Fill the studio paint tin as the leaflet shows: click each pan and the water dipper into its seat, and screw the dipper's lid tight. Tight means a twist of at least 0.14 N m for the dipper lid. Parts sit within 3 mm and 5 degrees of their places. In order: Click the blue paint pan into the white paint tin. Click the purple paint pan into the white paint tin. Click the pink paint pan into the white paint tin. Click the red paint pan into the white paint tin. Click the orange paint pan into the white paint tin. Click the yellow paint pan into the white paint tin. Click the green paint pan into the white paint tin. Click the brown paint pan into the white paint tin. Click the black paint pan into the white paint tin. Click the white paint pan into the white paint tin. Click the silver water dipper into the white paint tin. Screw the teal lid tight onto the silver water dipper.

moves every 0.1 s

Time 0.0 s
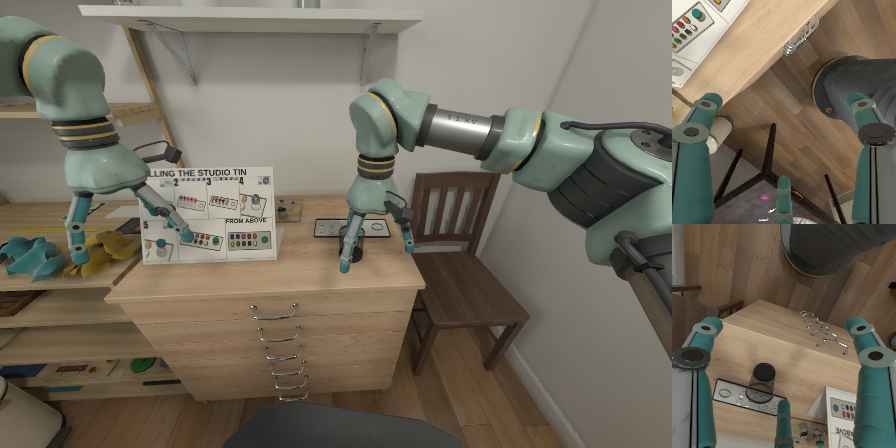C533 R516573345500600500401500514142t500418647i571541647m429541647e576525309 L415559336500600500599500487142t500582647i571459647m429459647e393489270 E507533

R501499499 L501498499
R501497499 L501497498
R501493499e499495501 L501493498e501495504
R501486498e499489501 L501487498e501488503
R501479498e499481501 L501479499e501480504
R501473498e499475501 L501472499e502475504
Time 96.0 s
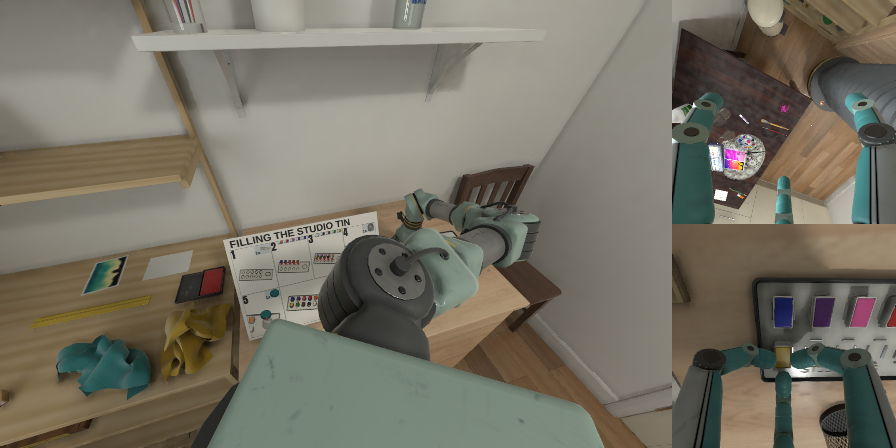C542 R565667395503600501595498468017t500483631i514507632m486508631e584580333 L382556164500600500527500596142t500582647i571459647m429459647e444487133 E426542

Rt500501500i498500500m501500500
R501497499t500501501i500501501m500500501
Ri499500500m501500500
Rt500499501i501501501m499501501
Rt500500501m500500501
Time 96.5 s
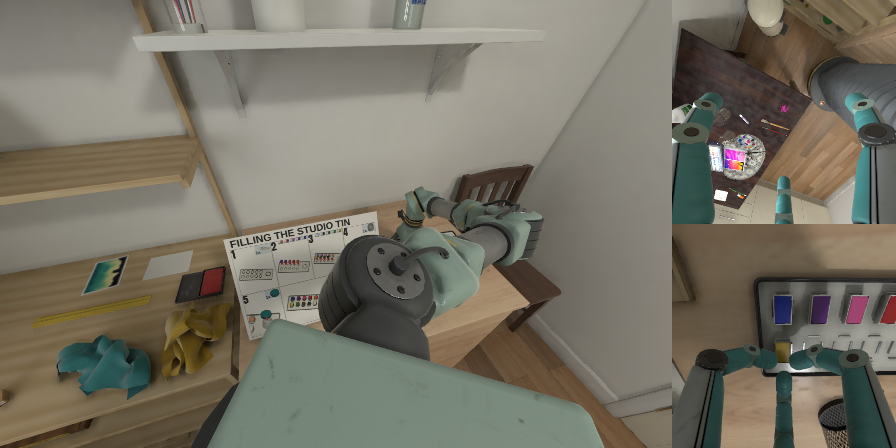C542 R565665395503600501595498468016t500483632i513508632m486508632e584579333 L382556164500600500528500596142t500582647i571459647m429459647e444487133 E426542

hold
Re500491504
Re499478511
Re497467517
Re495463518
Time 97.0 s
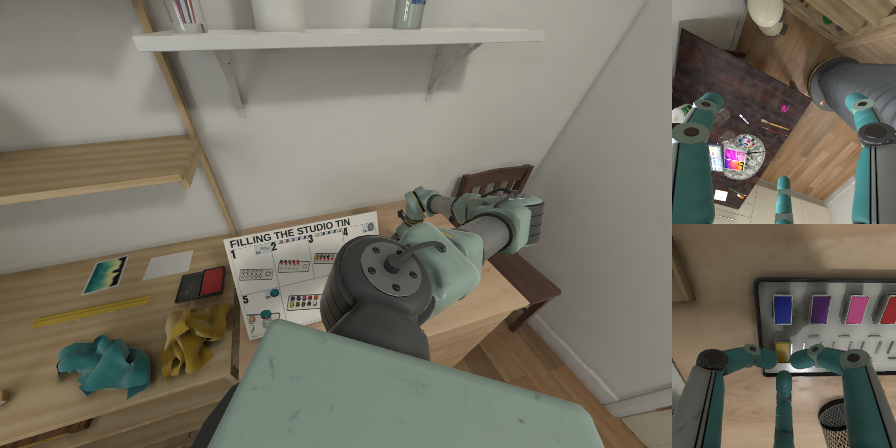C542 R565665395503600501595498468016t500484633i514508632m486508633e584574335 L382556164500600500527500596142t500582647i571459647m429459647e444487133 E426542

Re492465520
Re489465521
Re486466522
Re487471518
Re491483512
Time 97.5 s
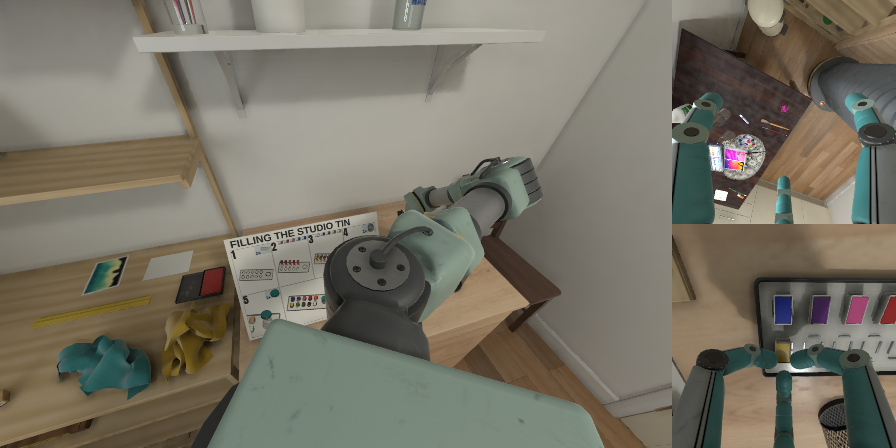C542 R565666395503600501595497468016t500484633i514508633m486508633e580560344 L382556164500600500527500596142t500582647i571459647m429459647e444487133 E426542

hold
hold
hold
hold
hold
R498492499t500495500i504502500m496503500
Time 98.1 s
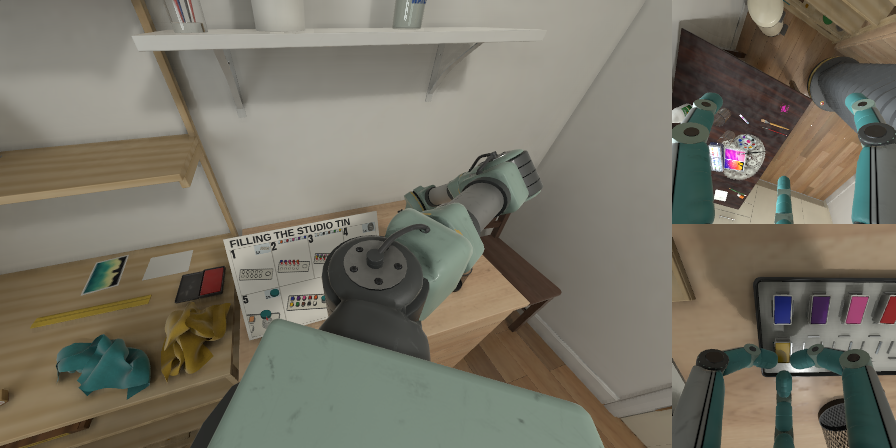C542 R565665395503600501595498468016t500484633i514508633m486508633e578558345 L382556164500600500527500596142t500582647i571459647m429459647e444487133 E426542

R495486500t500492500i507504500m493504500
R484479503500498500500
R472477506500495501500
R455481510500491501500
R442488513500488501500
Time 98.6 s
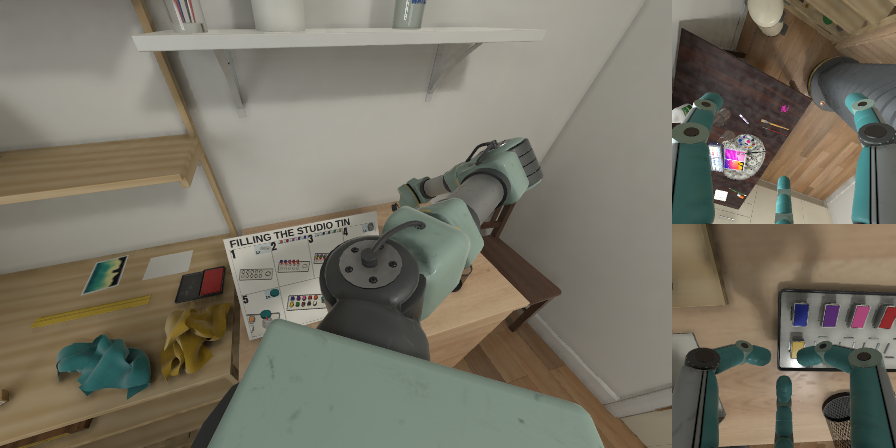C542 R557658397502600501596498472032t500476633i521512633m479512633e576553348 L382556164500600500527500596142t500582647i571459647m429459647e444487133 E426542

R433495515500485501500e468499530
R429498516499484501500e465506531
R428498516499484501500e461508531
R429498516500485501500e458509531
R429498516500485501500e455509530
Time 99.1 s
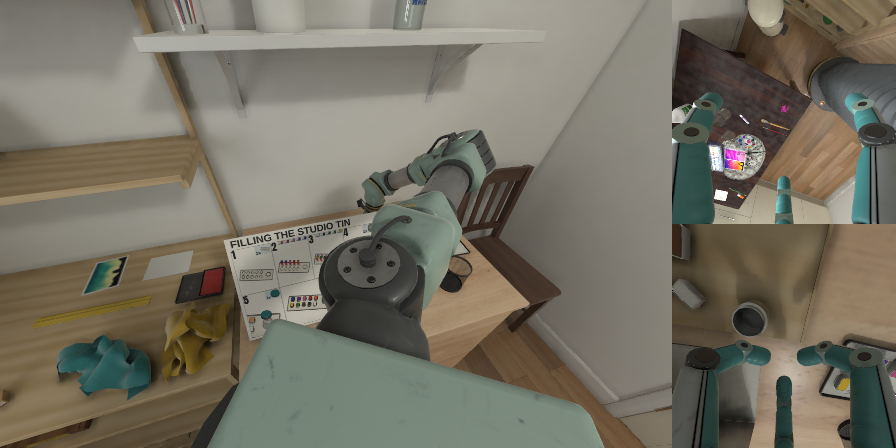C542 R529658404501600500600499494032t500476633i521512633m479512633e562554360 L382556164500600500527500596142t500582647i571459647m429459647e444487133 E426542

R429499515500484501500e453510528
R428498516500484501500e450510526
R429499516500484501500e447510524
R432501516500486501500
R439506514500487501500
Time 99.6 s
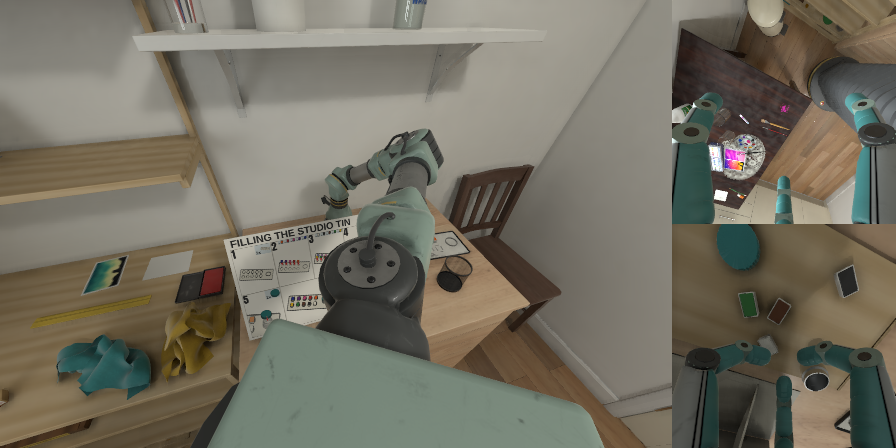C542 R500658411500600500599500516032t500476633i521512633m479512633e542558371 L382556164500600500527500596142t500582647i571459647m429459647e444487133 E426542

R453511510500491500500
R467514506500494500500
R482512503
R493508501
R499503500
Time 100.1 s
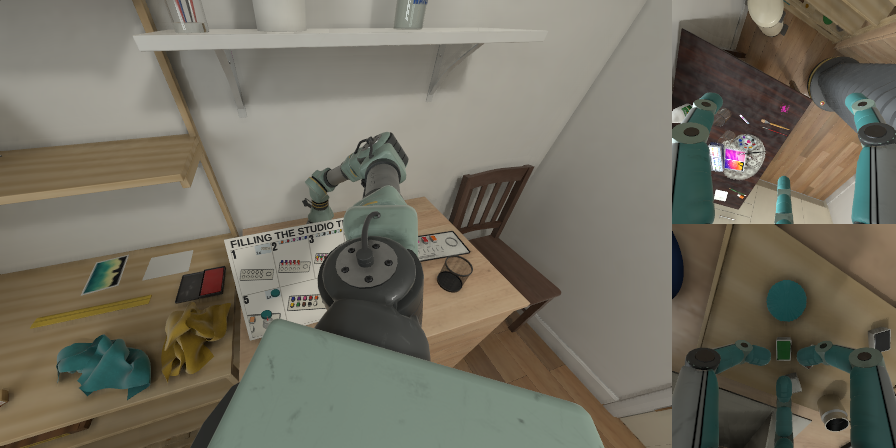C542 R487663414500600499597500524032t500476633i521512633m479512633e527561375 L382556164500600500527500596142t500582647i571459647m429459647e445487132 E426542

hold
hold
hold
R500503499
R499508499501500500500
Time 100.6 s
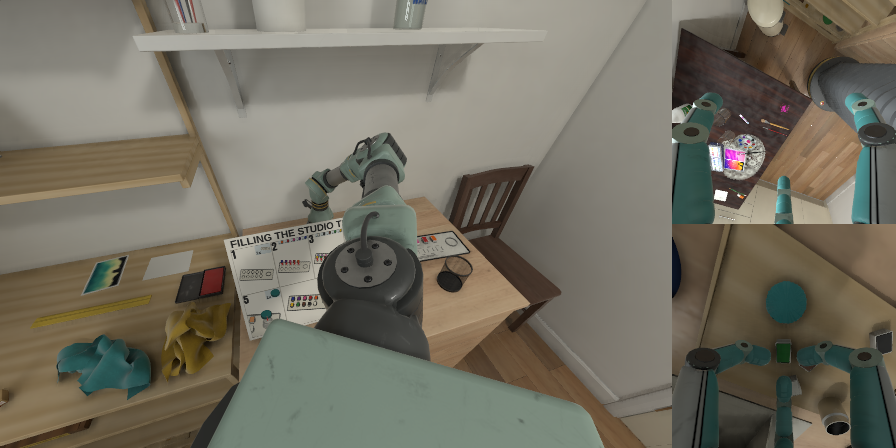C542 R486664414500600500597500524032t500476633i521512633m479512633e526562375 L382556164500600500527500596142t500582647i571459647m429459647e445487132 E426542

R500513499
R500513499
hold
hold
R501500499
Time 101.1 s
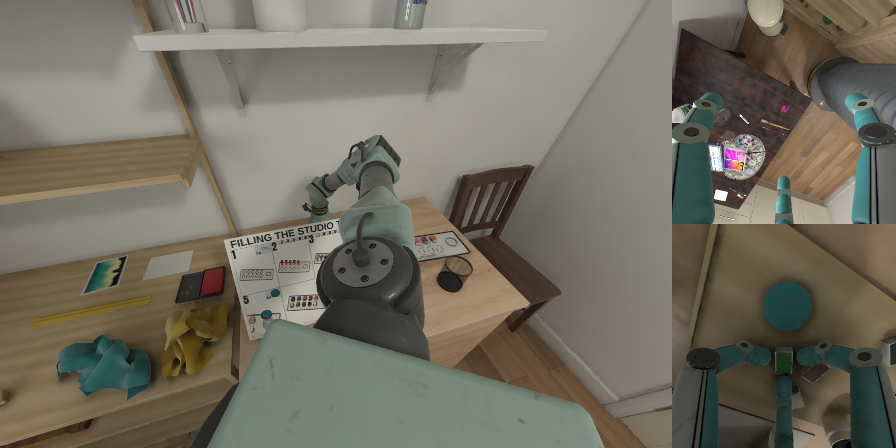C542 R486669414500600500597500524032t500476633i521512633m479512633e523563375 L382556164500600500527500596142t500582647i571459647m429459647e445487132 E426542

hold
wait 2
Rt500506500i496498500m504497500
hold
Rt500505500i496497500m504498500
Rt500504500i496497500m505498500
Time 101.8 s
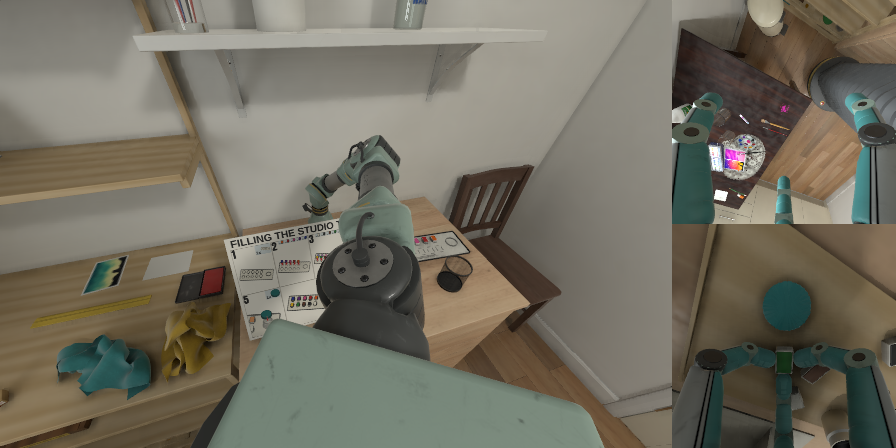C542 R486669414500600500597500524022t500482633i517510633m483510633e523563375 L382556164500600500527500596142t500582647i571459647m429459647e445487132 E426542

Ri496497500m505498500
Rt500499499i499500499m501500499
Rt500502498i495497497m503498497
Rt500505496i492496494m506496495
Rt500507496i491494494m508495495
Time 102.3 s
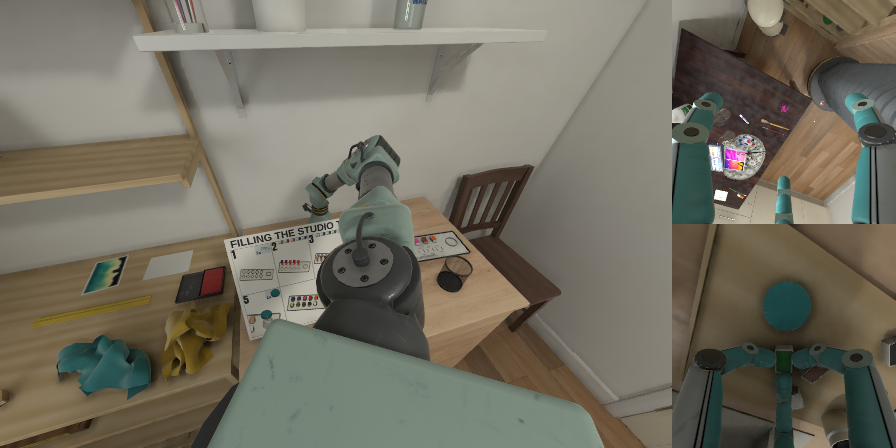C542 R486669414500600500597500524020t500481633i515510633m485508632e523563375 L382556164500600500527500596142t500582647i571459647m429459647e445487132 E426542

Rm507496496
Ri493493494
R500497499t500507495
R500495499
R500492499
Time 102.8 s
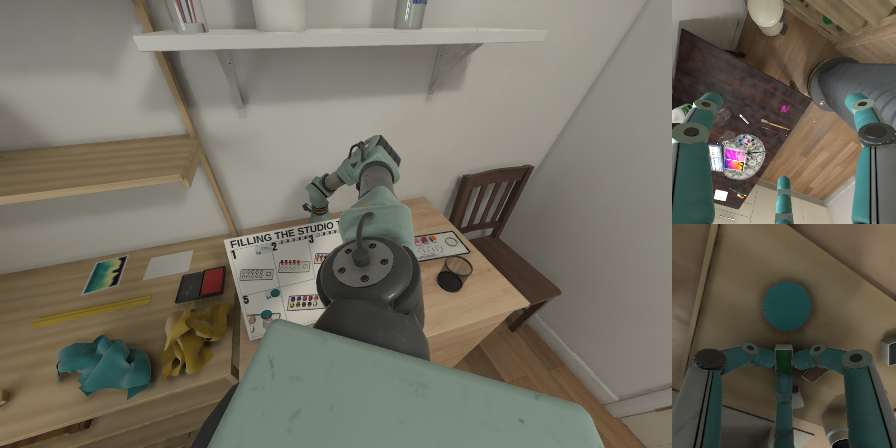C542 R486668414500600500597500524019t500481633i515510632m486508631e523563375 L382556164500600500527500596142t500582647i571459647m429459647e445487132 E426542

R501487499
R501480499
R501479498
Ri493492494m505496497
hold
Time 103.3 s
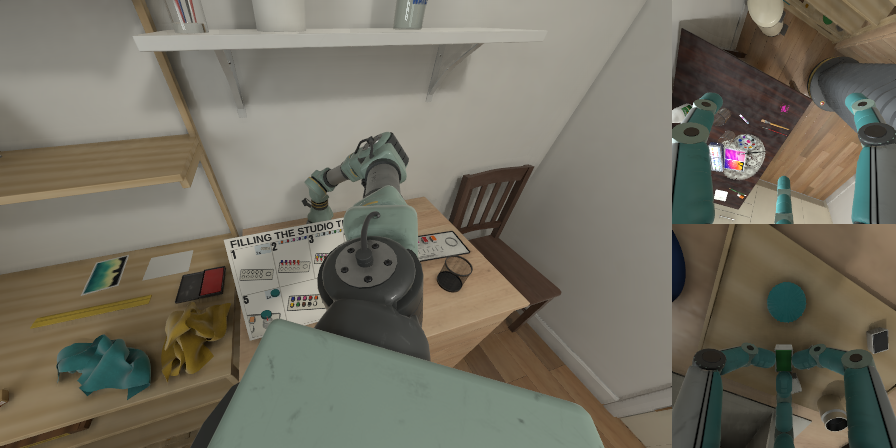C542 R486662414500600500597500524019t500481633i515510632m486508631e527561375 L382556164500600500527500596142t500582647i571459647m429459647e445487132 E426542

hold
hold
R502493499i494491494m504496497
R506487498500501500500
R516480496500502500500
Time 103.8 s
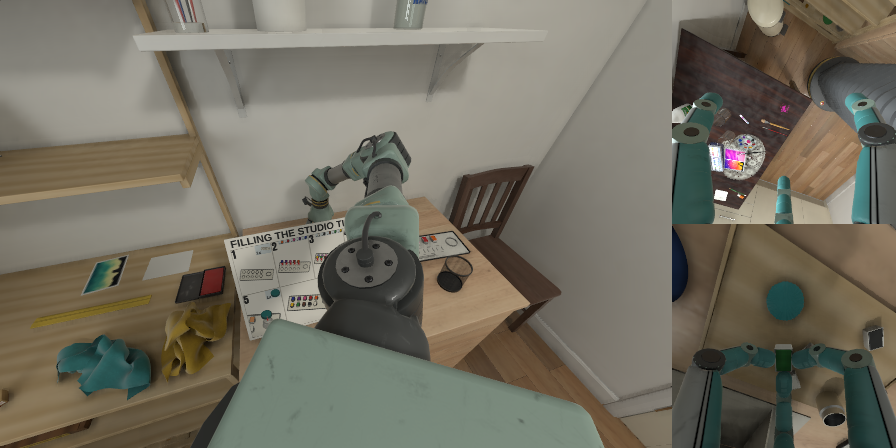C542 R487660414500600500597500524019t500481633i515509632m487508631e529561374 L382556164500600500528500596142t500582647i571459647m429459647e445487132 E426542

R529479493500504501500
R544483490501508501500e545493486
R556488488501510502500e552493482
R564494487501512502500t500508495i494491494m503497498e554493479
R568497486501513502500e552494474
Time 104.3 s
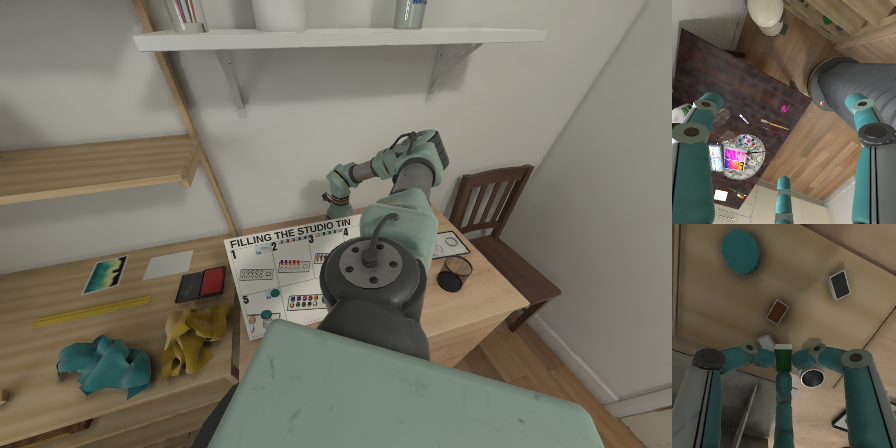C542 R506655410498600502599502512019t500481633i515509632m487508631e547558369 L382556164500600500527500596142t500582647i571459647m429459647e444487132 E426542

R569499486500513502500e550493474
R569499485500513502500e548496472
R569498486500513502500e546495469
R569498486501513502500
R569498486501513502500
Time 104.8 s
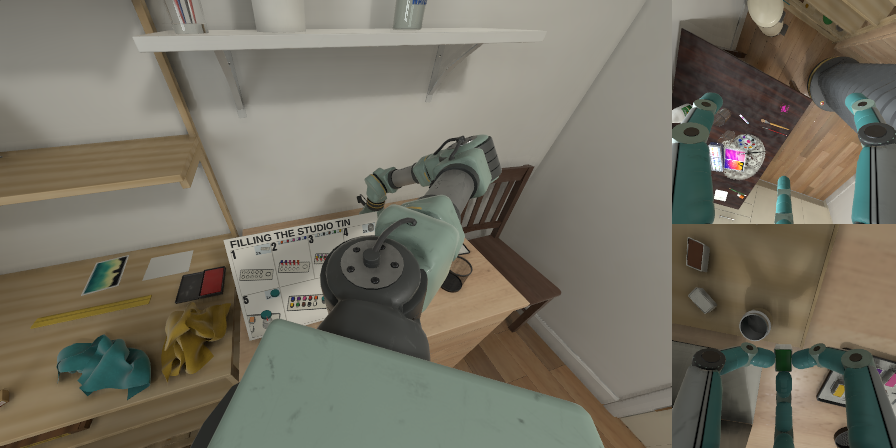C542 R534655405495600503600505494019t500481633i515509632m487508631e567556357 L382556164500600500527500596142t500582647i571459647m429459647e444487133 E426542

R569498486501513503500m502497499
R569499486500513503500e535503466
R569499486500513503500e533505465
R566501486500513502500e528509467
R562505487500512502500e523510470
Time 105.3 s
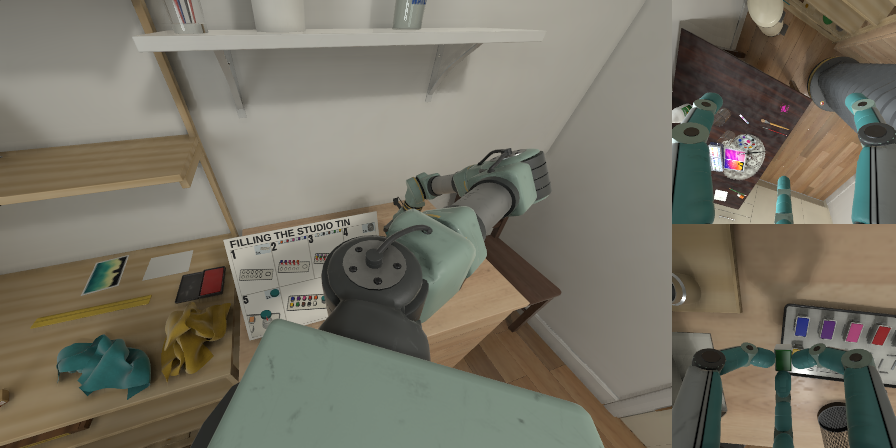C542 R561655400492600505597508475019t500481633i515509632m486507632e580556343 L382556164500600500528500596142t500582647i571459647m429459647e444487133 E426542

R551513489500509501500e515514479
R538522492500506501500
R523527495
R513526497501502500500
R506518498
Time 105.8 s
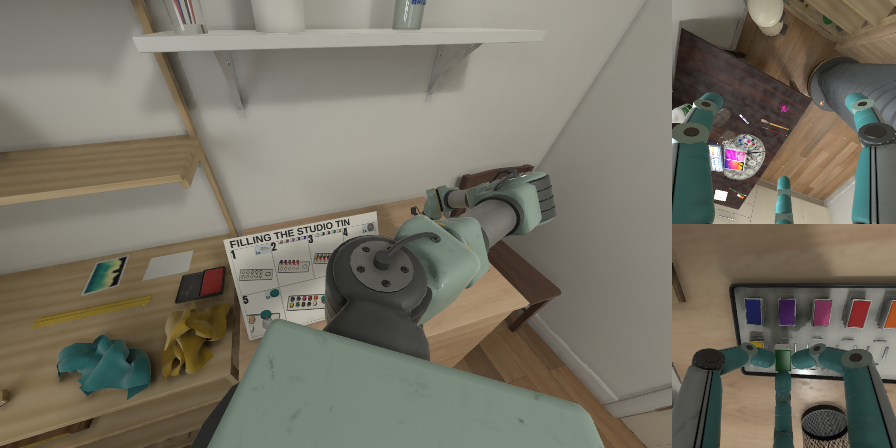C542 R574665397491599505594510468019t500481633i515509632m486507632e584564338 L382556164500600500528500596142t500582647i571459647m429459647e443487133 E426542

R503510499
hold
R500500499
R500499499t500509494m502498499
hold
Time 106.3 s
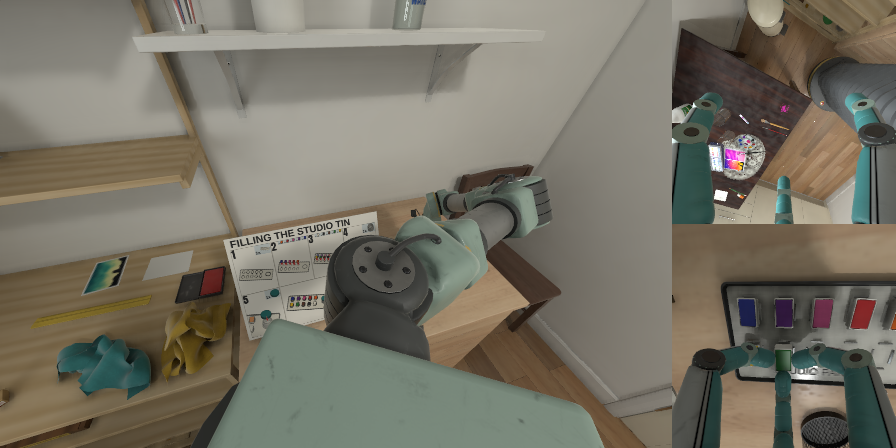C542 R574667397492599506594510468019t500481633i515509632m486507632e584566338 L382556164500600500527500596142t500582647i571459647m429459647e443487133 E426542

hold
R500500498
R500501497500501500500
R500501496
R501501497
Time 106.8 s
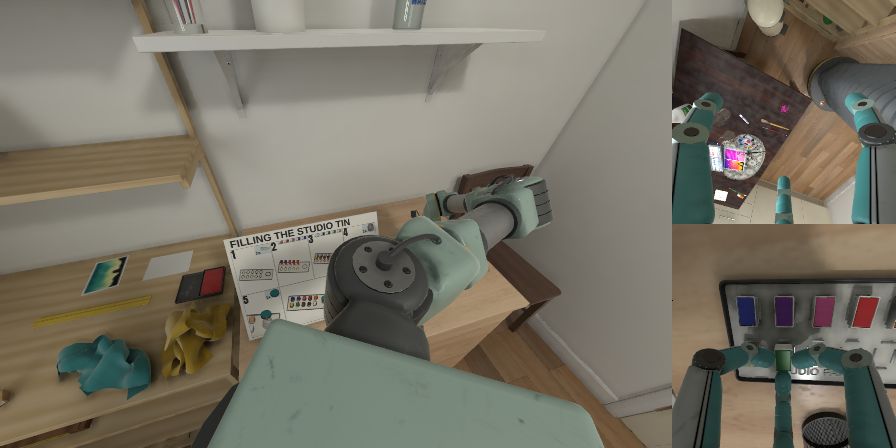C542 R574668397492599506594510467019t500481633i515509632m486507632e584566337 L382556164500600500527500596142t500582647i571459647m429459647e443487133 E426542

R501502498
R501504499
R501504498
R501504497
R501506497
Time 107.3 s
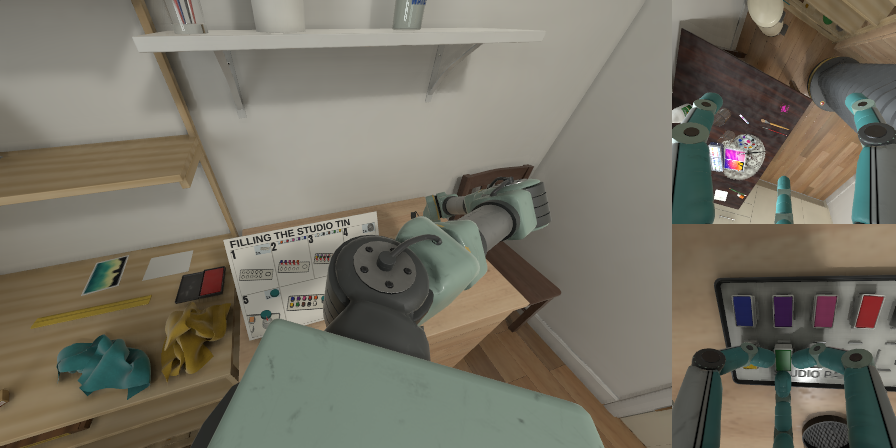C542 R574669396492599506594510467019t500481633i516509632m486507631e584567337 L382556164500600500527500596142t500582647i571459647m429459647e444487133 E426542

R500509497
R500509498m501499501
R500508498
hold
hold
R501500499t500507496i494492496m500499500
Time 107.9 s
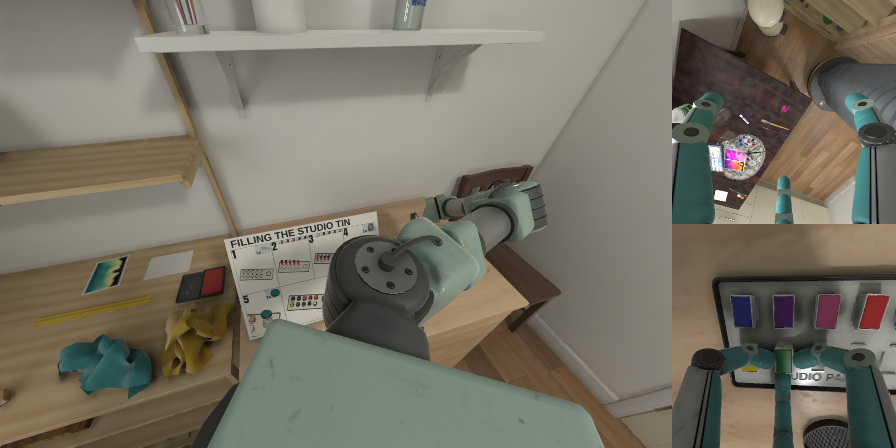C542 R574670397492599507594510467019t500481631i517510631m486506632e584569338 L382556164500600500527500596142t500582647i571459647m429459647e444487134 E426542

R500496499t500505497i495493497m499501500
R500492500t500504498i496495498
R500488500t500503498i497496499m499502500
R500485500t500502499i498497499m502501498
R501485499
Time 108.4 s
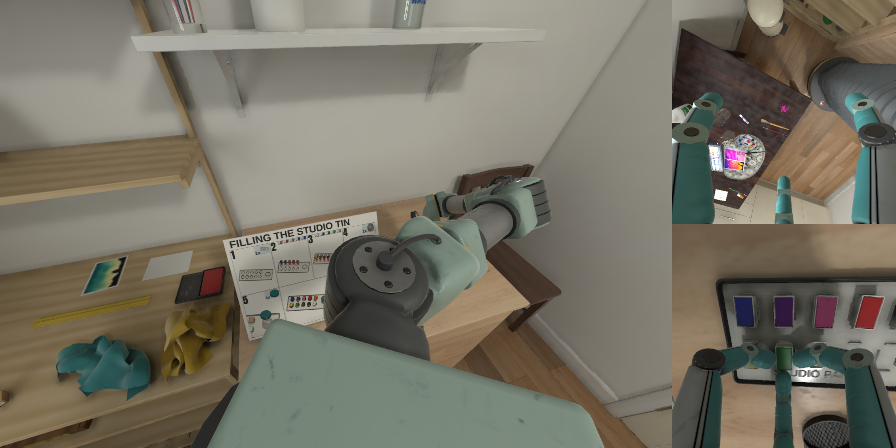C542 R574668396492600506594510467018t500483631i516508632m486508632e583566337 L382556164500600500528500596142t500582647i571459647m429459647e443487133 E426542

R500490498i497499499m502499499
Rt500500501m500499500
R500498499t500501502i499501502m499500502
Rt500500501i499500500m500500501
Rt500501501i500501501m500501501
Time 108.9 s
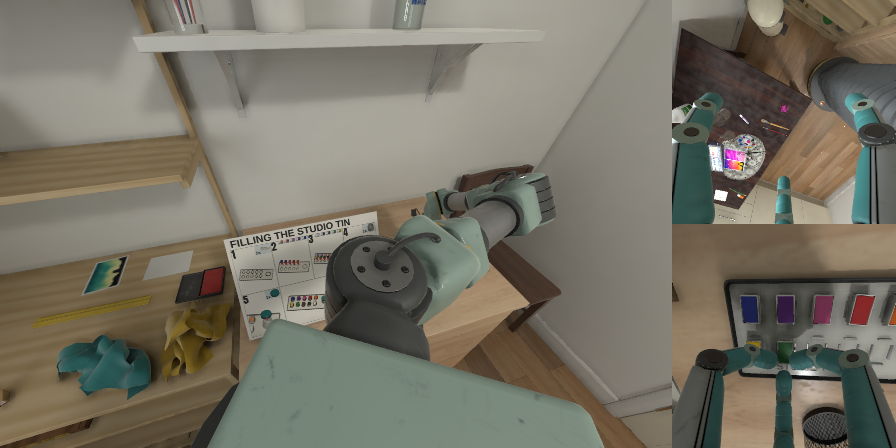C542 R574666396492599506594510467015t500484632i513507632m487507632e584564337 L382556164500600500527500596142t500582647i571459647m429459647e444487133 E426542

Rt500501500
R500496499t500492500i508505501m492505501
R499490499
R493484501
R484478504
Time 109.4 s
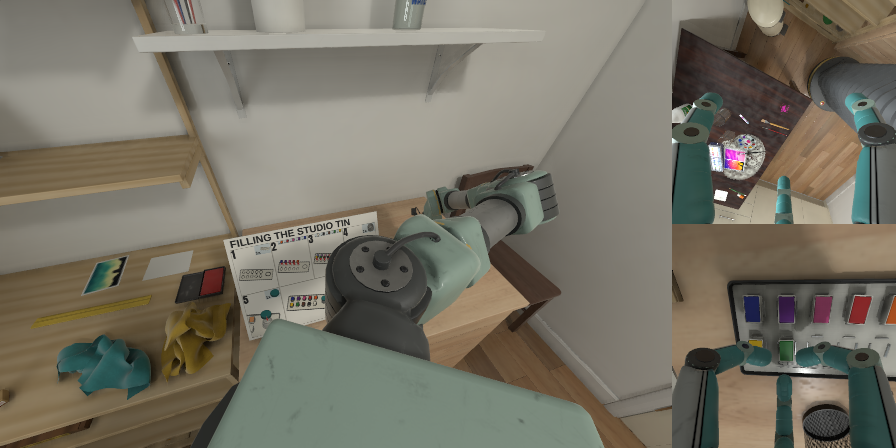C542 R573664397492599506594510467031t500476633i520512633m480512633e584563337 L382556164500600500528500596142t500582647i571459647m429459647e443487133 E426542

R470478508499501500500e493485511
R456483511498501499500
R445490514498502499500
R438495515498501498500
R435498516498502498500e467498536
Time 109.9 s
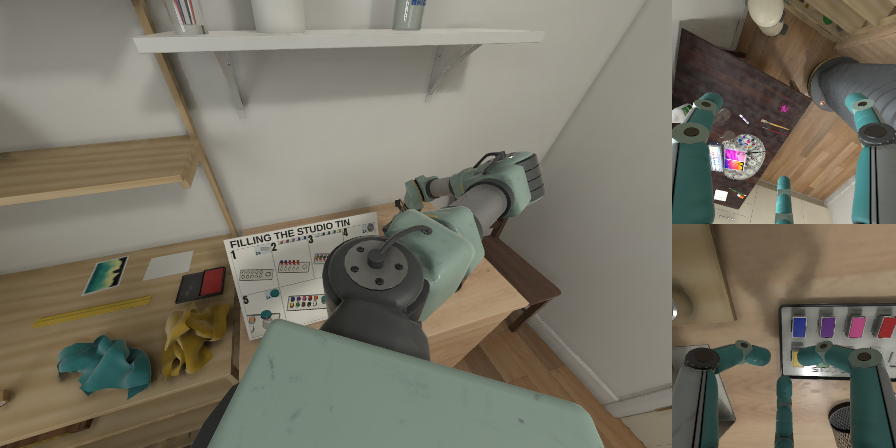C542 R556658401493600504594508466033t500476632i521512633m479513633e578558345 L382556164500600500527500596142t500582647i571459647m429459647e443487133 E426542

R434498516498502498500e464502536
R434499517498502498500e461504535
R434498516498502498500e458504534
R435498517498502498500e454505534
R434498516498502498500
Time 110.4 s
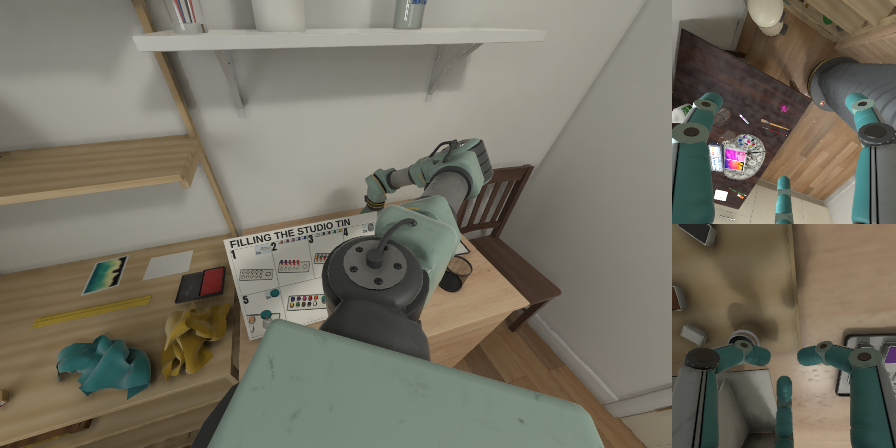C542 R529658409497600501593504463033t500476632i521512633m479513633e563558360 L382556164500600500528500596142t500582647i571459647m429459647e444487133 E426542

R434498517498502498500
R434498516498502498500
R438501516
R443505514499502499500
R455510511499501499500
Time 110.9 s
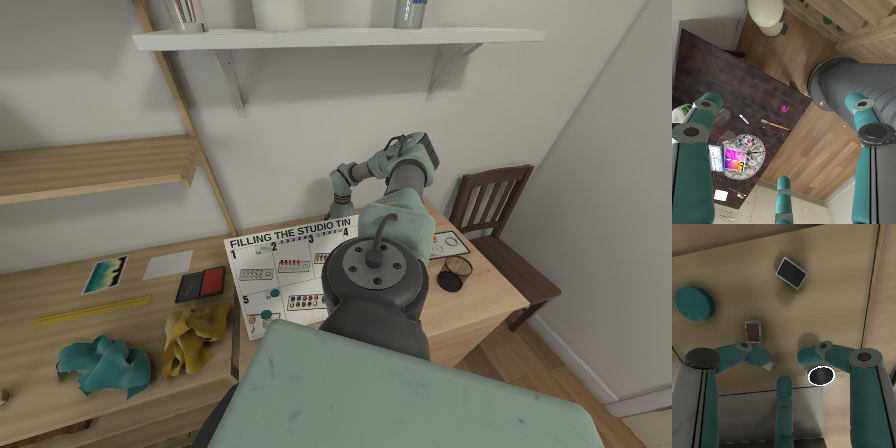C542 R503658416499600498592500460033t500476632i521512633m479513633e541560371 L382556164500600500528500596142t500582647i571459647m429459647e444487133 E426542

R468513507
R482513504
R492509501
R497504500
R500501499
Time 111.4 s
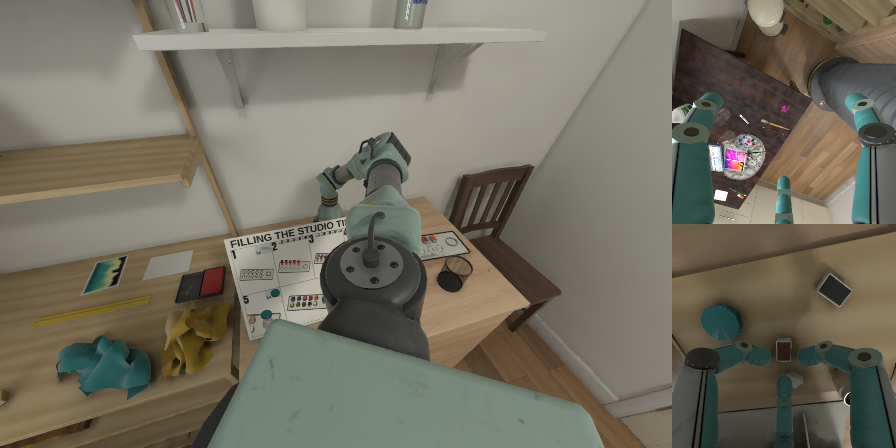C542 R495663418500600497592499460033t500476632i521512633m479513633e529561375 L382556164500600500527500596142t500582647i571459647m429459647e445487132 E426542

hold
hold
hold
R500503499500501500500
R501508500501502499500
R501512500
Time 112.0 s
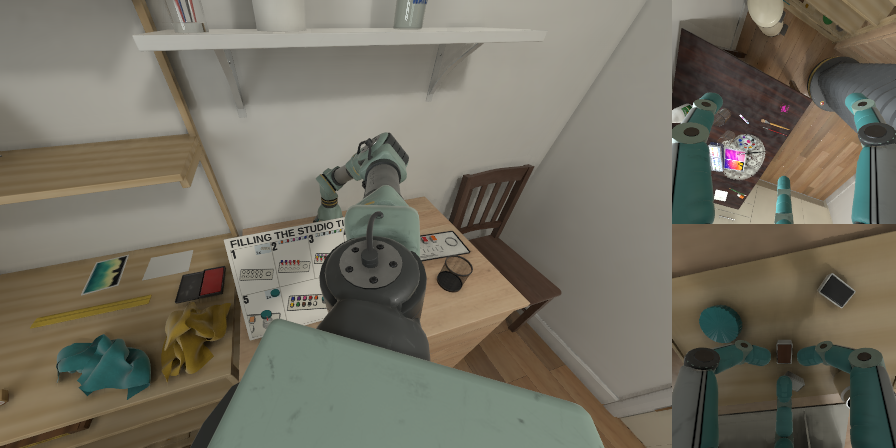C542 R494665418500600497591499459033t500476632i521512633m479513633e527562375 L382556164500600500527500596142t500582647i571459647m429459647e445487133 E426542

R501512500
R500508499
hold
hold
hold
Rt500505500i496497499m504497499
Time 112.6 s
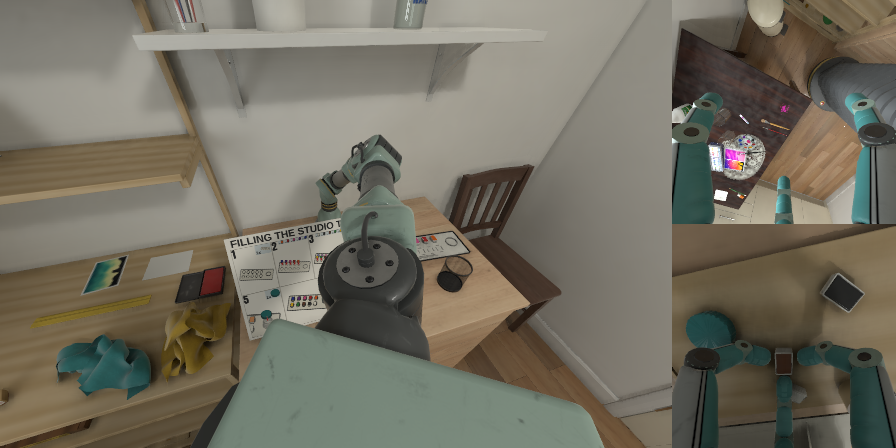C542 R495668418501600498591499458033t500476632i521512633m479513633e524563375 L382556164500600500528500596142t500582647i571459647m429459647e445487132 E426542

Rt500506500m505497499
Rt500505500i496497500
Rt500504500i496498500m504497500
Rt500503500i496498500m504498500
Rt500499500i499500500m500499500
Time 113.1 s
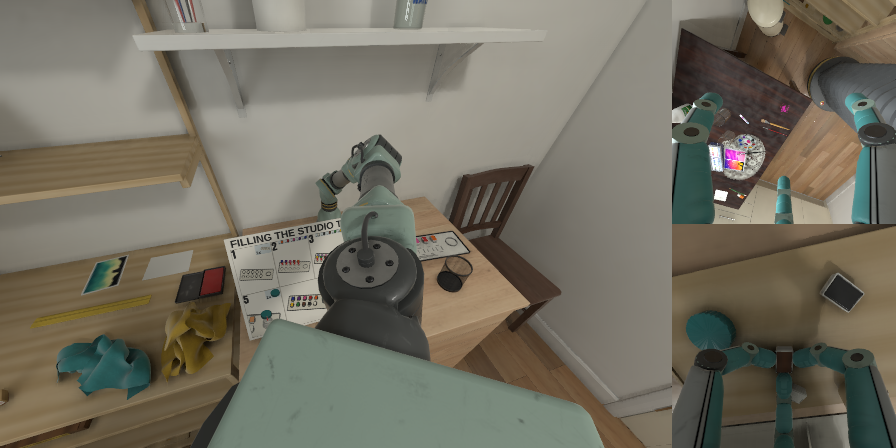C542 R495668418501600498591499458021t500482633i516510633m484509633e524563375 L382556164500600500527500596142t500582647i571459647m429459647e445487133 E426542

Rt500501498i496497497m503498498
Rt500504496i493495494m507496495
Rt500506496i491495494m508496495
hold
R501497499m506496496
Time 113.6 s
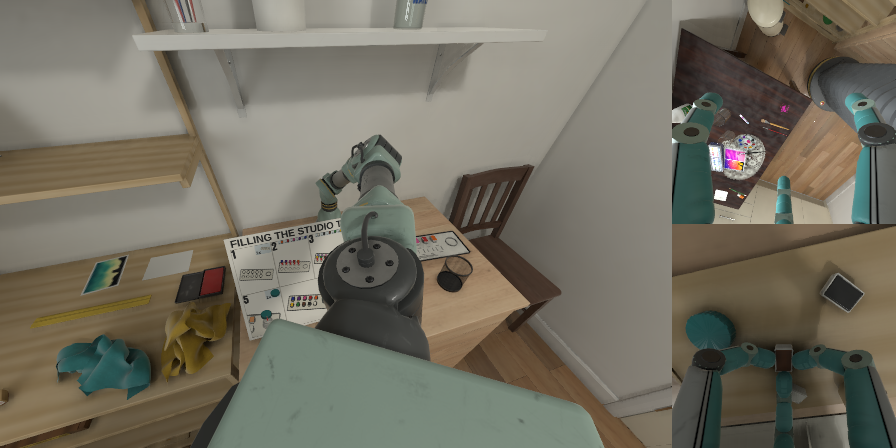C542 R495668418501600498591499458018t500481632i514510632m487508631e524563375 L382556164500600500528500596142t500582647i571459647m429459647e445487132 E426542

R501494499i493493495
R501490499i494493495
R500483499m504498497
R500478499
R500481499
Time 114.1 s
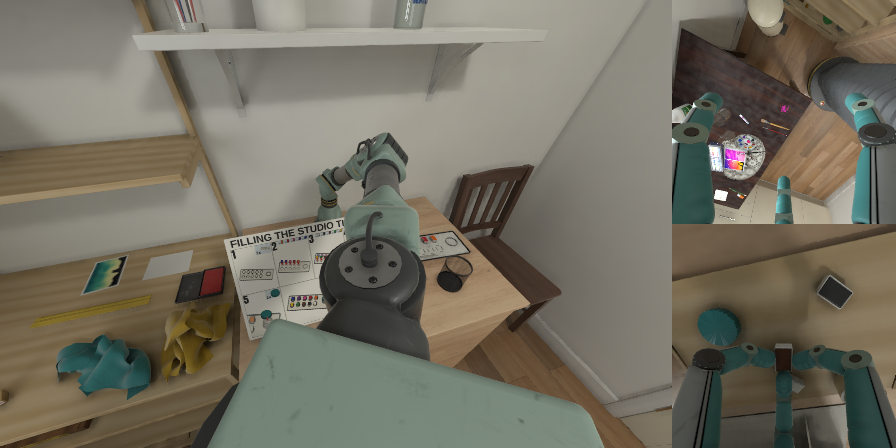C542 R495664419500600498591499458018t500481633i514510632m487507630e527562375 L382556164500600500527500596142t500582647i571459647m429459647e445487132 E426542

hold
Ri495492495m503498498
hold
hold
R503493498t500505496i497493496m500499500
R507487497
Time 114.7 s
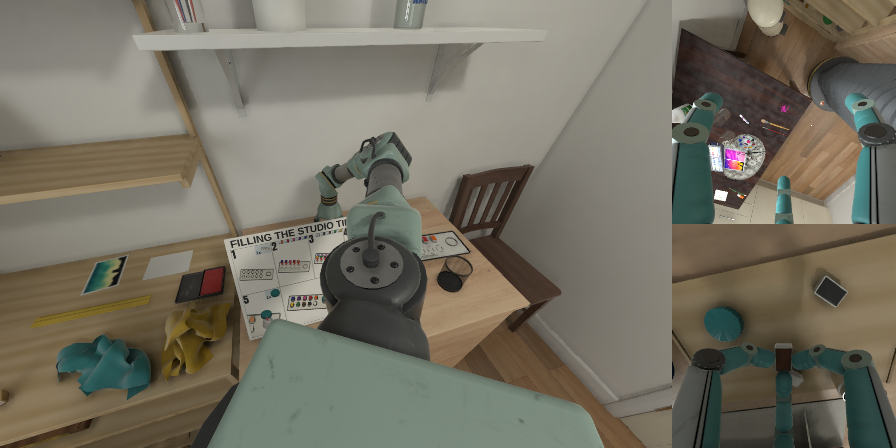C542 R495661418501600498591498458018t500481632i514510632m487507631e529561374 L382556164500600500527500596142t500582647i571459647m429459647e445487132 E426542

R518481495500500501500
R530480492500499501500t500504497i499494498m499501501
R545483489501499502500i499495499m498502502
R556489486501498502500t500503498m501500500
R565494485502498502500i498496498
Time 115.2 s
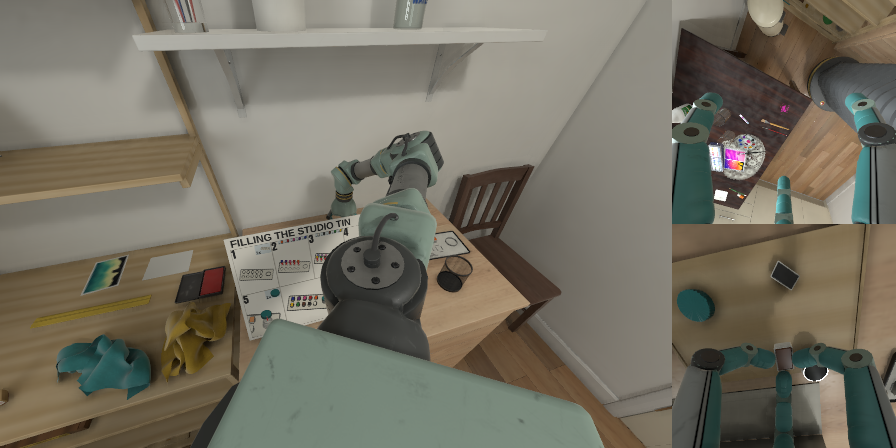C542 R510655415499600499591501460019t500481632i516509633m487508632e545559370 L382556164500600500527500596142t500582647i571459647m429459647e445487132 E426542

R568497484502498502500i497496497
R569498484502498502500
R569498484501498502500
R569499484501498502500
R569499483502498502500e541497469
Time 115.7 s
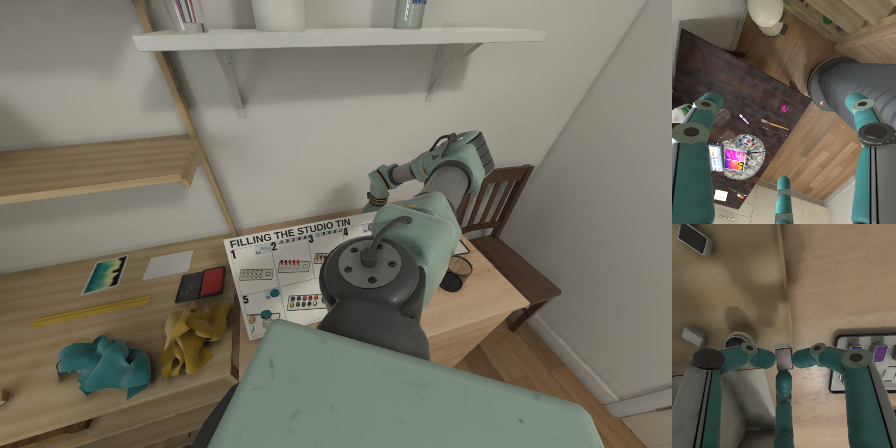C542 R534655410496600501592504462018t500481632i516509633m487507631e564555359 L382556164500600500528500596142t500582647i571459647m429459647e444487133 E426542

R569499483502498502500e540500466
R569498483502498502500e538504466
R569499484502498502500
R569499484502498502500
R567501485502498502500
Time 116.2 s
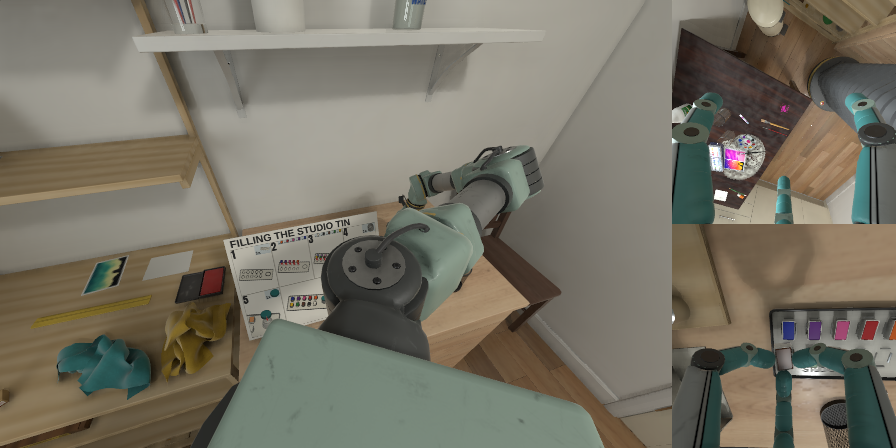C542 R565656403493600504593508465018t500481632i516509633m487507631e578556345 L382556164500600500528500596142t500582647i571459647m429459647e444487133 E426542

R562504485
R551513488501499501500
R539522490501499501500
R524527494
R513526496
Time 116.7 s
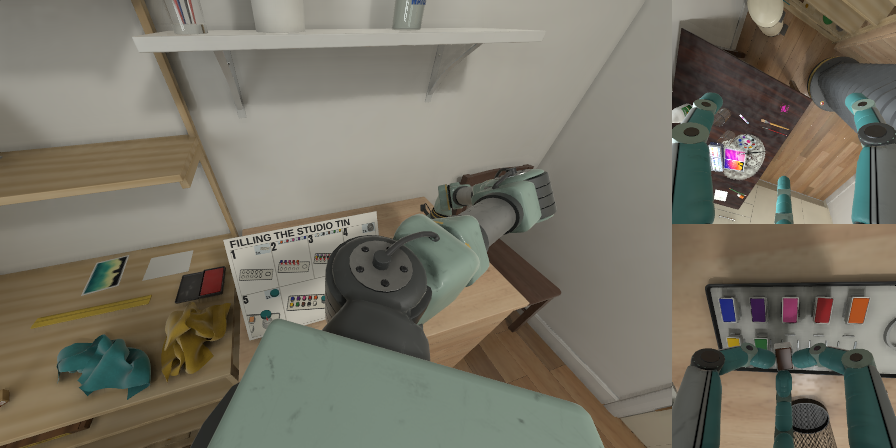C542 R582663399491599505594510467018t500481632i516509633m487507631e583563338 L381556164500600500527500596142t500582647i571459647m429459647e443487133 E426542

R506518498
R502510499
hold
R500500499
hold
hold
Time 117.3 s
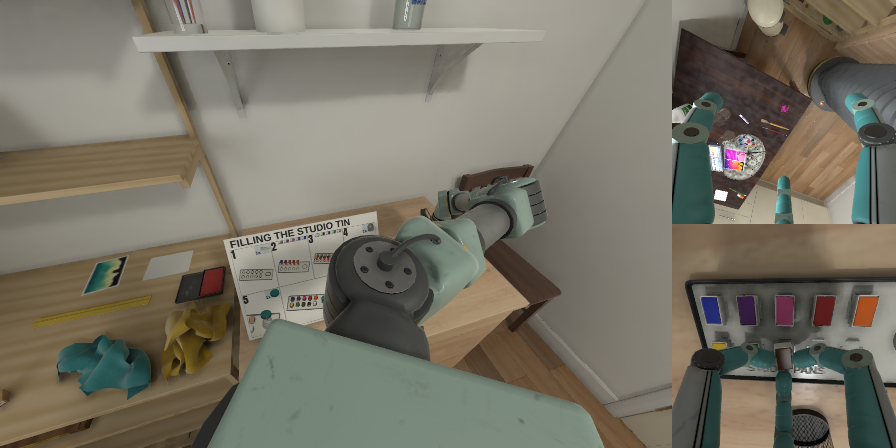C542 R583667398491599505594510467018t500481632i516509633m487507631e583568339 L382556164500600500527500596142t500582647i571459647m429459647e443487133 E426542

R501501499501505500500
R501502500500510500500
R501504499500510500500
R501504499
R501504498
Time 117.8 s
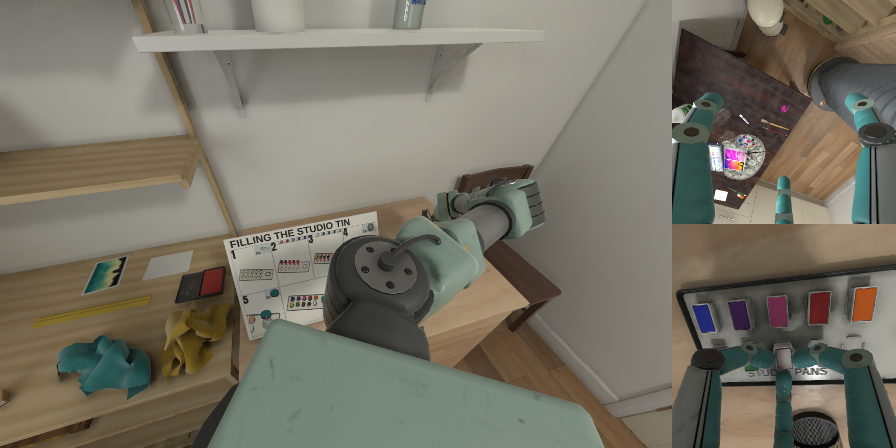C542 R583669398492599506590510458018t500481632i516509633m487507631e583568339 L382556164500600500528500596142t500582647i571459647m429459647e443487133 E426542

R501504497
R501506497t500502499i497495497
R501510498t500503499i495495496m501499499
R501509499t500504498m502499498
Rt500505498i494495496m503498498
